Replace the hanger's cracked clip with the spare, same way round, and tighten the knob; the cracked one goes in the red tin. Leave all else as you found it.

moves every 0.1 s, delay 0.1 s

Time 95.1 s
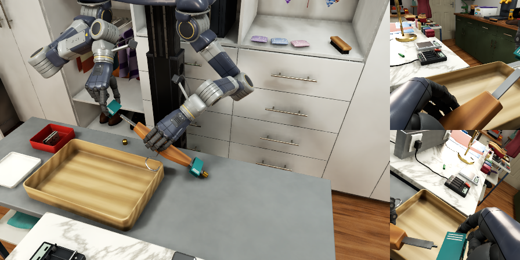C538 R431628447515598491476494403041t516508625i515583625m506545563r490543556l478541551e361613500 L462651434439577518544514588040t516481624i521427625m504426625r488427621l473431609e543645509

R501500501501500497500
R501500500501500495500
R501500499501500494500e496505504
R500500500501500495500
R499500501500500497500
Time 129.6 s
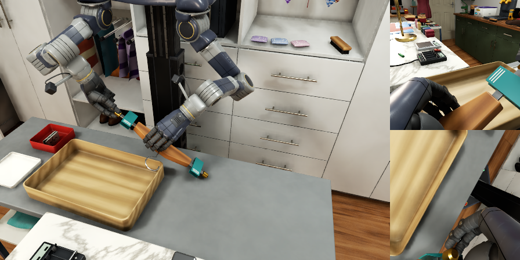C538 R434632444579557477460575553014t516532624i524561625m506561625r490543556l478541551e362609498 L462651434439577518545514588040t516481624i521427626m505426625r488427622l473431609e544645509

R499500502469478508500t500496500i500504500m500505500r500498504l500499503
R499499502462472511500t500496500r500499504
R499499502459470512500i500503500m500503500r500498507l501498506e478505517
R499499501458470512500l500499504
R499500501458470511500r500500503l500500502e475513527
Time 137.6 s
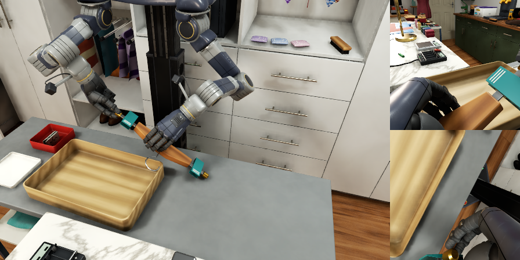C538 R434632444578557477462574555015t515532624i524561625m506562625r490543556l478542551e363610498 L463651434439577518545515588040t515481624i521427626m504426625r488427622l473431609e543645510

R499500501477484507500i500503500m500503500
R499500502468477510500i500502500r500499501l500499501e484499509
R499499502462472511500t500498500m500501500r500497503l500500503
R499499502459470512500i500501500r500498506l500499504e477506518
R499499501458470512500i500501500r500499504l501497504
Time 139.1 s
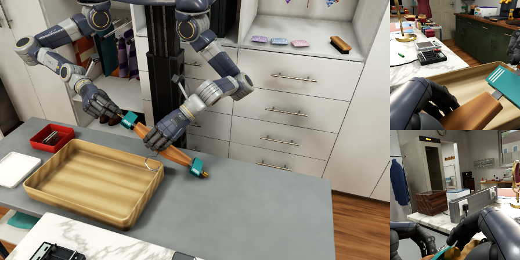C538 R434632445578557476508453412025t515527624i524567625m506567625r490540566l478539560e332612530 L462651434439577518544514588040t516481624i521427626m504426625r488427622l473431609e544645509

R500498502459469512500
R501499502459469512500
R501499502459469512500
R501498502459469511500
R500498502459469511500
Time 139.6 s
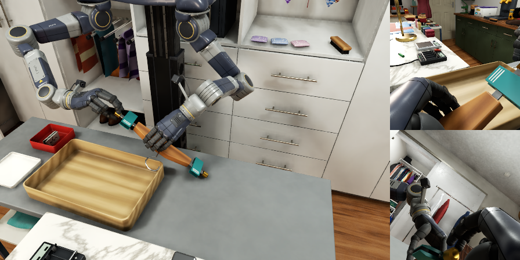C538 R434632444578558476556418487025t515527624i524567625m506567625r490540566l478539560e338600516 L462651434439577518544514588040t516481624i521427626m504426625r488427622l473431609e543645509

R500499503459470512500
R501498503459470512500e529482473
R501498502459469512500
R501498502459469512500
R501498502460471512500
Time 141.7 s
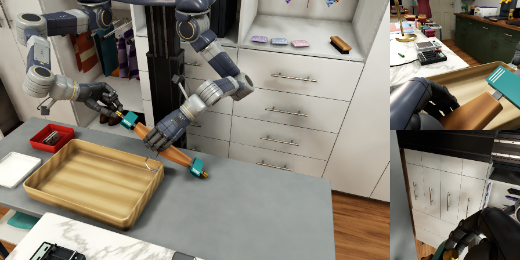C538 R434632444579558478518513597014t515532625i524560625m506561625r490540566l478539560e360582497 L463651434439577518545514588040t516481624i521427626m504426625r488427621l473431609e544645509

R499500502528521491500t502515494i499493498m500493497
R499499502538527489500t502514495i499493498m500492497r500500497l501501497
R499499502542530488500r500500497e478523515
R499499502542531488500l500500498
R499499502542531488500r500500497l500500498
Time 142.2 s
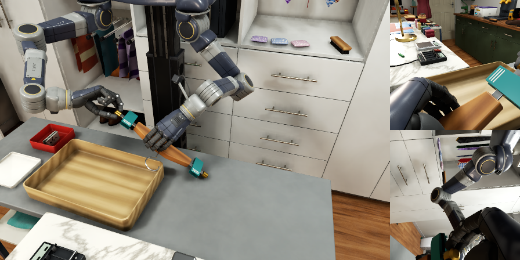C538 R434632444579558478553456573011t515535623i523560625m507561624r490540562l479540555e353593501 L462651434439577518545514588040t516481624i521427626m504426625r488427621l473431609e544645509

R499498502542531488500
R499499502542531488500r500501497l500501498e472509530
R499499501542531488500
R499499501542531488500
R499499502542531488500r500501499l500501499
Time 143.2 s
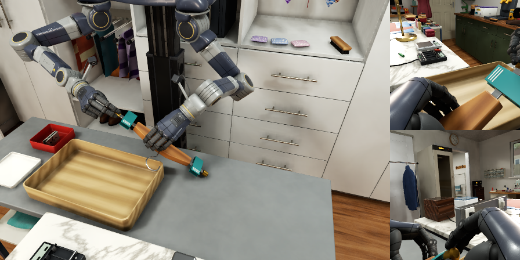C538 R434632444580556478504458409011t515535623i523559625m507561624r490542557l478542551e332611529 L462651434439577518544514589040t516481624i521427626m504426625r488427621l474431609e544645509

R499500500541530490500e516507477
R499500501543531489500e519493467
R499500501543531489500
R499500501542531489500e524481463
R499500501542531489500
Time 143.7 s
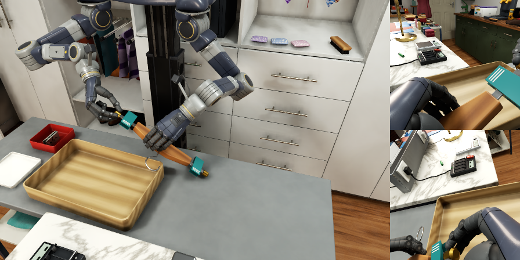C538 R434632444580556477451537421011t515535624i523559625m506561625r490542556l478542551e342614517 L462651434439577518544514588040t516481624i521427626m504426625r488427621l474431609e543645509

R498500502543530489500e524481471
R498500502543530489500e522481476
R499499502542530488500
R499499502542530488500e522496484
R499499502537526490500
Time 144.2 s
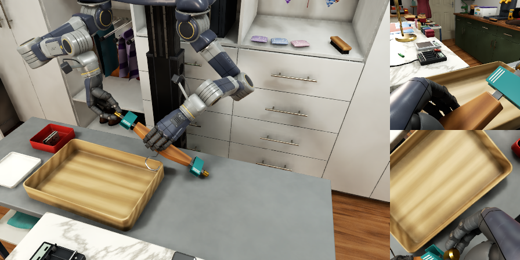C538 R434632444579557477443582508011t515535624i523560625m506561625r490542556l478542551e355605502 L462651434439577518545514588040t516481624i521427626m504426625r488427621l474430609e544645509

R499499502528520492500 Lt501460486r501504500l499501500
R498500502517512495500
R498499502506505498500
hold
Lr500506499l500502500
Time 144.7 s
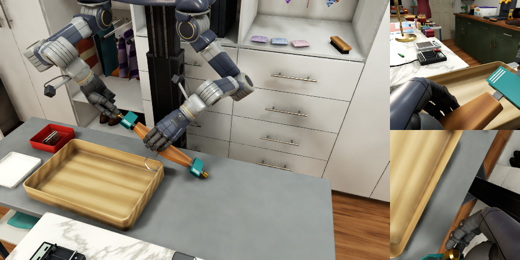C538 R434632444579557477465572560011t515535624i523559625m506561625r490542556l478542551e361606498 L462651434439577518545514588040t515481624i521427626m505426625r489426622l473430609e544645509

Rt501513496r500501499
R498500501499499500500t500506498i500497499m500496499
R498500501497498501500t500499500i500501500m500501500r500499500
R498499501495497501500t500499500i500502500m500502500r500499501
R499498502495496501500t500498500i500503500m500503500
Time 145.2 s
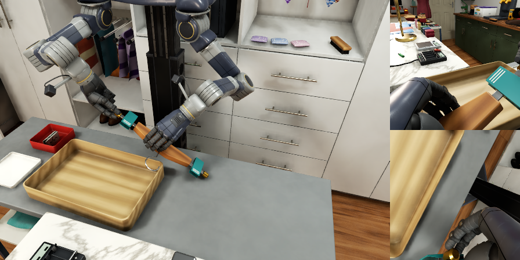C538 R434632444579557477463573557013t515533624i524560625m506562625r490542556l478542551e361606498 L462651434439577518545514588040t515481624i521427626m504426625r488427622l473431609e544645509

R499499502490493503500t500497500i500504500m500504500
R499500502482488505500e491495504
R499500502473481508500t500498500
R498499502464474510500
R499499502460471511500e478503516
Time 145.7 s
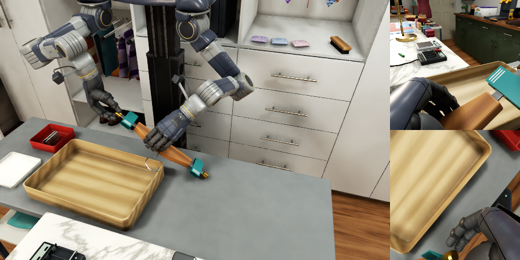C538 R434632444579558477445582518021t515529624i524565625m506566625r490542556l478542551e357604500 L463651434439577518544514588040t515481624i521427625m504426625r488427622l473431609e543645509

R499499501459470511500
R499499501458470512500e475510524
R499499502458470512500
R499499502458470511500e477516532
R499500501459470511500
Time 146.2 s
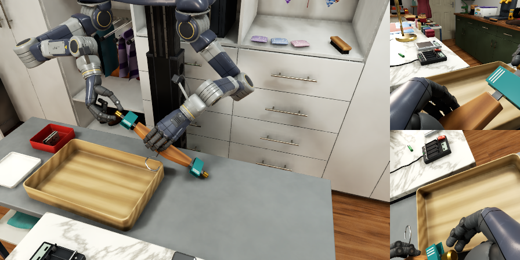C538 R434632444579557477447545428022t515529624i524565625m506566625r490542556l478542551e344609512 L462651434439577518544514588040t515481624i521427625m504426625r488427622l473431609e544645509

R499500501459470511500e481517535
R500500501458471511500e483508531
R500500501458471511500i500501500r500500502l500499501
R499500501459471511500t500499500l500499503
R498499499460472511500t500498500i500502500m500501500r500499506l501498505
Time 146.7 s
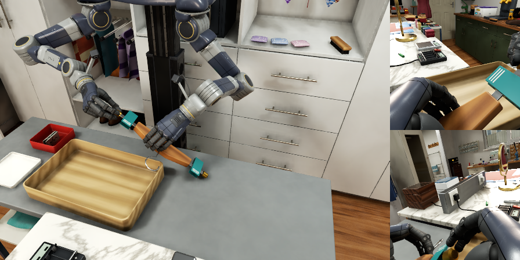C538 R434632444579557478498467406022t515529624i524565625m506566625r490542557l478542551e333613529 L462651434439577518544514588040t515481624i521427625m504426625r488427622l473431609e544645509

R498499499459471511500r500499504l501497504
R499499501459469511500l501499504
R500499502459469511500r500500502l501499504
R501498502459469511500r500500502l500500503
R501498502459469511500r500500502l500500502
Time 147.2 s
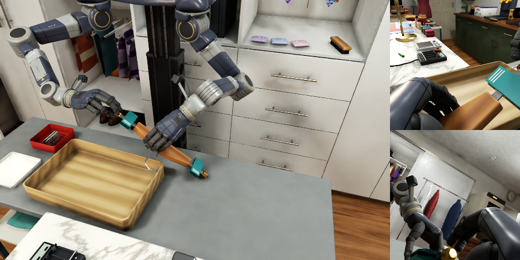C538 R433632444579558478551419470025t515527624i524567625m506567625r490541563l479539558e335602521 L462651434439577518544514588040t515481624i521427625m504426625r488427622l473431609e543645509

R501499502459469511500r500500502
R501499503459469511500r500500502
R501498502464473509500
R500498502472479507500
R500498503482487505500
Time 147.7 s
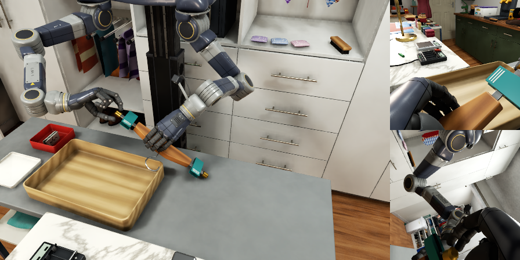C538 R433632444579557478558442557025t515527624i524567625m506567625r490541566l478539560e348599505 L462651434439577518544514588040t515481624i521427625m504426625r488427622l473431609e544645509

R500498502
R500499501499499500500
hold
R500499502 Li499520495l501501500
hold
Rt500503500i500498500m500497500
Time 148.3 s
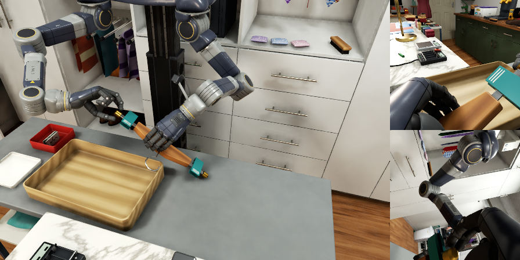C538 R433632444579557478555451568025t515527624i524567625m506567625r490541566l478539560e351597502 L462651434439577518544514588040t515481624i521427625m504426625r488427622l473431609e544645509

R501499502i500497500m500496500
Rt500503500m500496500
R501499502t500503500i500497500m500496500
Rt500503500i500497500m500496500
Rt500503500i500497500
R500499502501501500500t500498500i500497500m500498500
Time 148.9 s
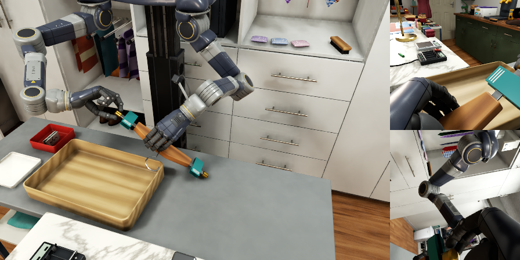C538 R434632444579557478555450568015t515531624i524562625m506561625r490541566l478539560e351597502 L462651434439577518544514588040t515481624i521427626m504426625r488427622l473430609e544645509

R500499502508507498500t500502499i500501500
R499499502517513495500t500507498i499500500m500498499r500500498l501500498
R499499502528520492500t500507499r500500497e482510517
R499499502536526490500i500499500m500498499l501500497
R499499502539529489500t501505499i500497499m500497499r500500497
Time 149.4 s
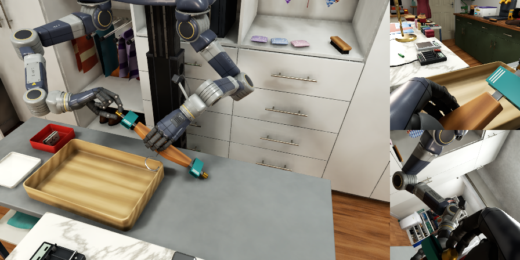C538 R434632444579558478562428533013t514533624i523562625m506559625r490541564l479539558e346599507 L462651434439577518545515588040t515481624i521427626m504426625r488427622l473430609e543645509

R499499502540530488500t502506498i500496499r500500497l500500498 Lt503461486
R500499502540530488500t502508498m500497499l500500498
R500499501540530488500t503510497i499496498m500496498r500500497l500500498
R500499501540529488500t503511497i499495498l501501498
R500499502540529488500t503512496r500501497l501501498
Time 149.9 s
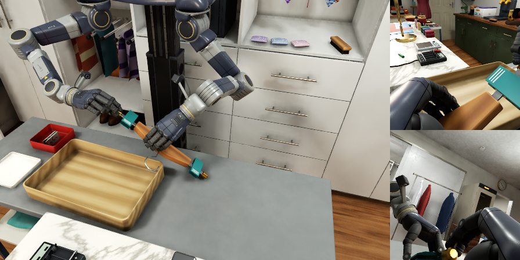C538 R434632444579557478536427442011t514533624i523561625m506558624r490540560l479539554e334605523 L462650434439577518545515588040t515481624i521427626m504426625r488427622l473430609e543645509

R500499502540530489500i499494499m499496499l500501498
R500499501540529489500r500501498
R499499501539529489500l500501499
R499500501540529490500e518519482
R500500501540529490500i499494498r499501499l500501499e518500470
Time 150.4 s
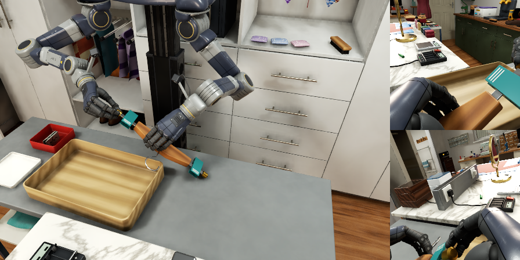C538 R434632444580556477479490403010t514534623i523561625m506558625r490541557l479541552e335617528 L462650434439577518545515588040t516481624i521427626m504426625r488427622l473430609e544645509

R500499500540529489500
R500499500540529489500e522482463
R500499500540529490500
R499499500540529490500e524481469
R499499501540529489500i499492497m500496498r500501499
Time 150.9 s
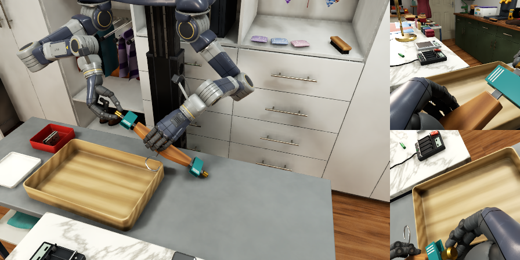C538 R434632444579557477440562449010t514534623i524561625m505557625r490542556l478542551e346612511 L462651434439577518545514588040t516481624i521427626m504426625r488427622l473431609e544645509

R499499501540529489500
R499499501539528489500e522492482
R499499501532523491500
R498499502522516494500
R498499502511508497500t505509498i498493498m501498500
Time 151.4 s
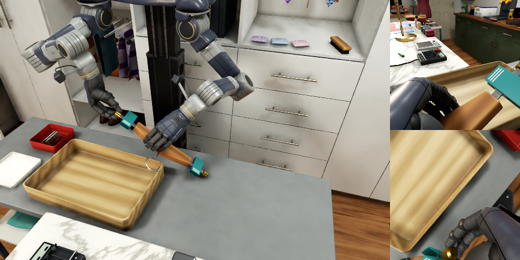C538 R434632444578558477450581530009t513535623i524561625m505557624r490543556l478542551e358607500 L462651434439577518545514588040t516481624i521427626m504426625r488427622l473431609e543645509

Rt506508498i498494498m501499500
R499499502500500500500t506509498i498493498m500498499
R499499502500500500500t506511497m500497499
Rt504509498i499494498
R498500501498499501500t501503499i500498499m500499500
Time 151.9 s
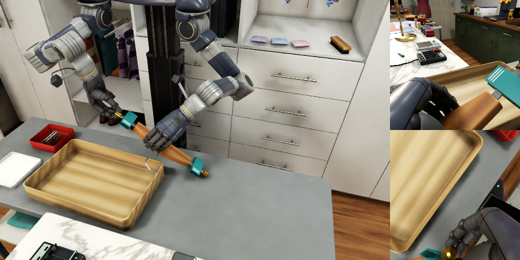C538 R434632444578558477452580537009t513535623i524561625m506557625r490543556l478542551e360607499 L462651434439577518545514588040t516481624i521427626m504426625r488427622l473431609e544645509

R498500501495497501500t500499500i500501500m500501500
R499499501493495501500t500497500i500502500m500503500
R499499502491494502500t500497500i500503500m500504500
R499499502485489505500t500496500i500504500m500505500
R499499502477484507500t501495500m500507500r500498504l501498502
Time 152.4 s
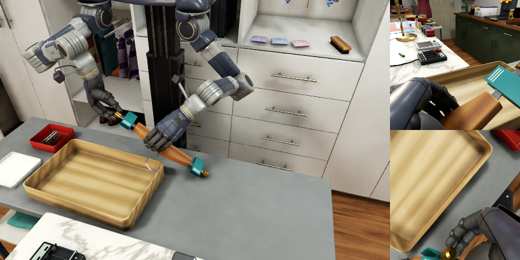C538 R434632444579557477448582526015t513532624i524564625m506559625r490543556l478542551e358608500 L463651434439577518544514588040t516481624i520427626m504426625r488427622l473431609e544645509

R499500501469477509500m500506500r500499503l501497503e482503513 Lt501461486i500520494m500512496r500506498l499501500
R499500502464473510500r500498507l501498506
R499499502468477509500t501499500r500499504l500499505
R500498502477484506500t501499501i499500500e486506514 Lt500461486i500520495r500505499l500499500
R500499502488491503500r500500502l500500502
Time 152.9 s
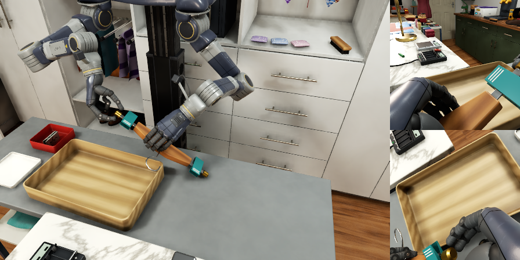C538 R434632444579557477439565454025t514527624i524567625m506567625r490540562l479539557e349611507 L462651434439577518544514588040t516481624i521427625m504426625r488427622l472431609e544645509

R500500501496497501500r500500502
R500500501r500500502l501500502 Ll501502499
Rr500500502
hold
R499500501
R499501501499501499500
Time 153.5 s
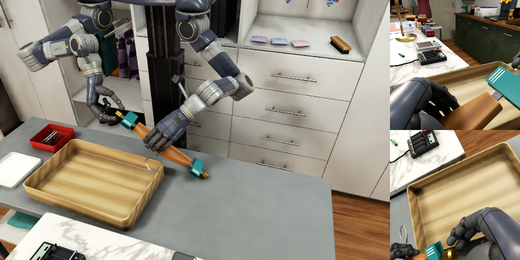C538 R434632444579557477441560447026t515526625i523567625m506567625r490540565l479539560e347611509 L462651434439577518544514588040t515481624i521427625m504426625r487427622l473431609e544645509

R499501501
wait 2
Rt500505500i500496500m500497501
Rt500506500m500496501
Rt500506500i500496500m500495500
Rt500505500i500495500m500494500
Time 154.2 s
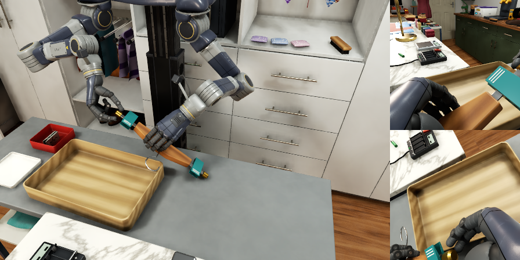C538 R434632444579556476441560447022t515528625i523565625m506565625r490540566l479539560e347612510 L462651434439577518544514588040t515481624i521427625m504426625r487427622l473431609e544645509

Rt501500500m500494500
Ri500495500m500495500
Rt501509497i500498499m500497498
Rt502525492i499492497m499493496r500500498l500500498 Lt502461487l499502500
Rt504536484i498487494m499487492r500500497
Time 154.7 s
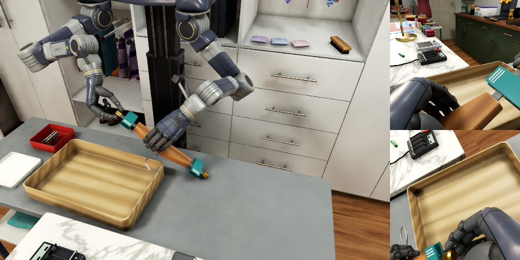C538 R434632444579556476441560447013t515530625i524559625m506558626r490540566l479539560e347612510 L462651434439577518544514588040t515481624i521427625m504426625r487427622l473431609e544645509

Rt504536483i497483493m499484491l501500497
R499499501501501500500t504534484r500500497 Ll501500500
R499499501507504498500t505532485r500500497l501501497
R500499501513509496500t505529487i496485494m499486493
R500499501521515494500t505521492i497490496m499490496r500500497l500500498
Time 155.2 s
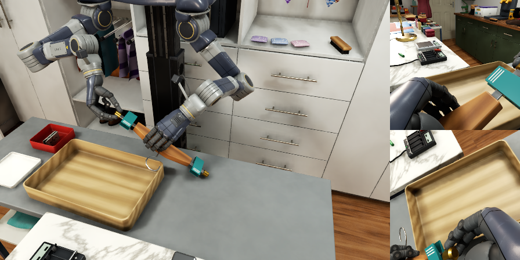C538 R434632444579557476440563451009t513535624i525559625m506559625r490540561l479539556e348612509 L462651434439577518544514588040t516481624i521427626m504426625r487427622l473431609e544645509

R500500502527519492500t505519493m500491496l500500498e515491485 Ll500502500
R500500502529521491500i498491497r500501497l500500498
R499499501529521492500t507518493i499492497l500501498
R499499502524517493500t508518494m499489495
R499499502516512495500t510520493i498492497m499487494r500501499l500501499
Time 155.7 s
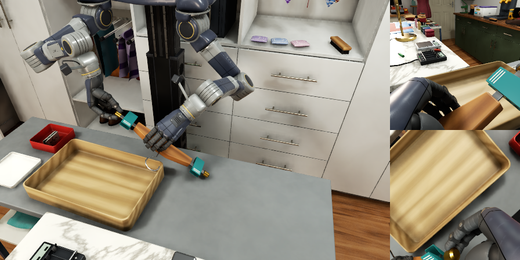C538 R434633444579557476443582509009t510536623i524558625m507561626r490541558l479540553e356609502 L462651434439577518545514588040t515481624i521427626m504426625r487427622l473431609e544645509

R499499502508506497500t511524490i497490496m499485493l500501499
R499499502503502499500t512527488i497489495m499484492r499501499
Rr499501499l500501499
hold
Rt510521492i498491496m500488494
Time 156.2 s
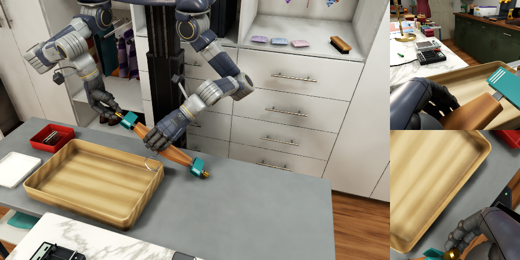C538 R434633444579557476449581528007t510537623i524557624m505560625r490542556l478542551e359609500 L462651434439577518545514588040t515481624i521427626m504426625r487427622l473431609e544645509

R498499501498499500500t503507498i499497499m501496498
R498499502497498500500t500499500i500501500m500501500l500499500
R498499502496497501500t500498500i500502500m500502500
R498498502494496502500t501497500i500503500m500503500
R499498502490493503500t501497500i500504500m500504500e492497504
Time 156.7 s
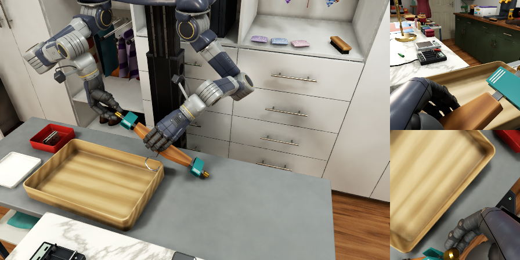C538 R434632444579557476447582522012t509533623i525560624m505562625r490542556l478541551e358609500 L462651434439577518545514588040t515481624i521427626m504426625r487427622l473431609e544645509

R499499502485489504500t503493500i500507500m500505500r500499502l501498502
R499499502478484506500t504493501i499506501r500498506l501499505
R499499501475482507500t504496501m501502500r500499505l501499504
R499500502478485506500
R500499502484489505500r500500502l501500502
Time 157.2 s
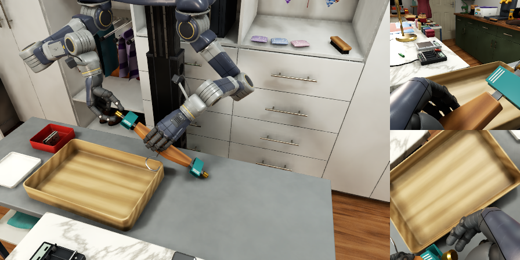C538 R434632444579557476439577483026t513526624i524567625m506567625r490541561l478540555e353610504 L463651434439577518544514588040t515481624i521427626m504426625r487427622l472431609e544645509

R500499502492494503500t501500500r500500502e495499504
hold
Rr500500502l500500502
Rr500500502
Rr500500502l500500502
R500499500r500500502
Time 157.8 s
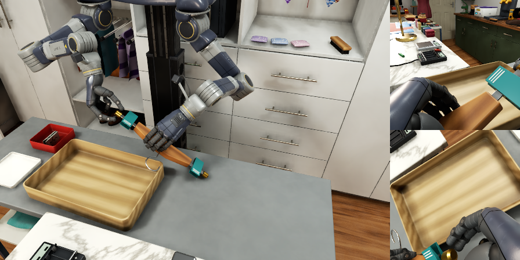C538 R434632444579557476438571465026t515526624i524567625m506567625r490541564l478539558e350610507 L462651434439577518544514588040t515481624i521427626m504426625r487427622l472431609e543645509

hold
R500500500r500499501
hold
hold
hold
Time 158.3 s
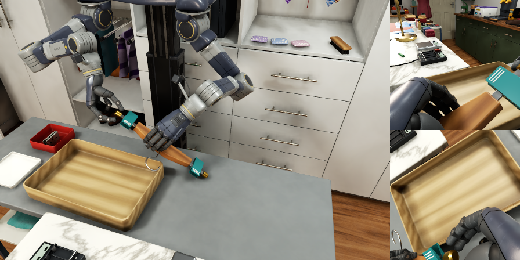C538 R434632444579557476438571465026t515526624i524567625m506567625r490540566l478539559e350610506 L462651434439577518544514588040t515481624i521427626m504426625r487427622l472431609e543645509

Rt500505500i500495500m500495500
hold
Rt500505500i500495500m500495500
Rt500505500i500495500m500495500
Rt500505500i500495500m500495500
Rt500501500i500497500m500497500
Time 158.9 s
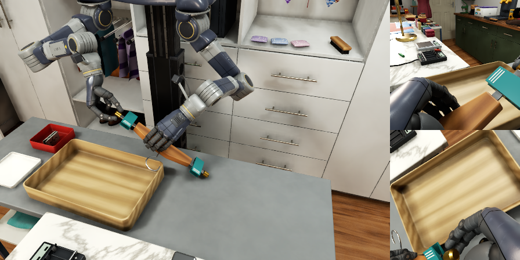C538 R434632444579557476438571465014t515532625i524560626m506561626r490540566l478539559e350610506 L462651434439577518544514588040t515481624i521427626m504426625r487427622l472431609e543645509

Rt501515495i499494498m499494497r500500499l501500499
Rt503528488i498489495m499488493r500500497l501500497
R499499502504502499500t504533485i497486494m499486492
R499499502510507497500t504529486m499485492r500500497
R499499501519514494500t502523491i498491497m500486494r500500497l501500498
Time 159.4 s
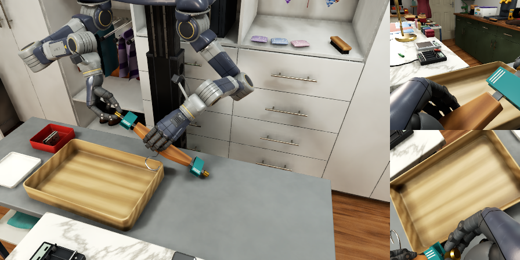C538 R434632444579557477439573470008t515536624i523556624m506561625r490540563l479539557e351610506 L462651434439577518545514588040t515481624i521427626m504426625r487427622l473431609e543645509

R499499501527520492500t503524490i498491496m500484493l501501498e515494487
R499499501528520492500t506527488i498490496m500482491r500500497l500500498
R500499502523516493500t508529487m499481490r500500497l500500498
R499499503514510496500t510529487i498493497m499480490l500500498
R499498502506504498500t511527488i499495498r500501497l500501498
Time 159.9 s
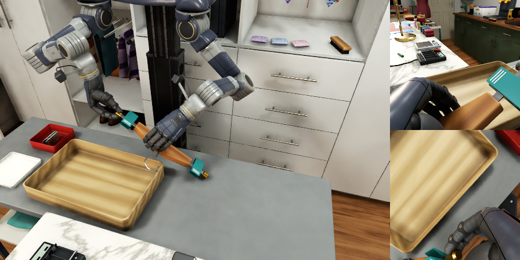C538 R434633444579557477447582524007t509536623i523553623m507563626r490540559l479540554e358608500 L462651434439577518545514588040t515482624i522427626m504426625r487427622l473430609e544645509

R499498502t513526489m498481491
hold
Rt513525490i499496498r500501499l500501499
Rt506513496i499498499m499490496 L500499501
Rt499500500i500499500m499500500r500500501l500500501
Rt499499500i500501500m500501500r500499501l500499501
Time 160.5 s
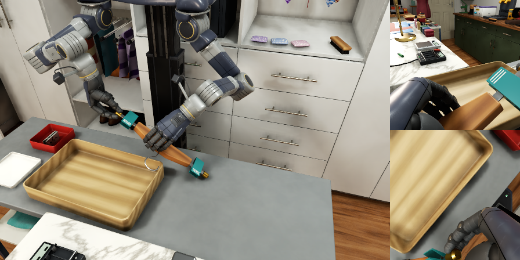C538 R434632444579557477448581527008t510535623i524554624m507563626r490541557l478541551e359608500 L462651434439577518545514588040t515482624i522427626m504426625r487427622l473431609e544645509

Rt500498500i500502500m500503500
Rt501498500i500504500m500503500
Rt502492500i501510501m500507500r500500502l501500501
Rt504487500i501517501m500508500r500499503l500500503
Rt504491500i500514501m500505499r500501504l500499503
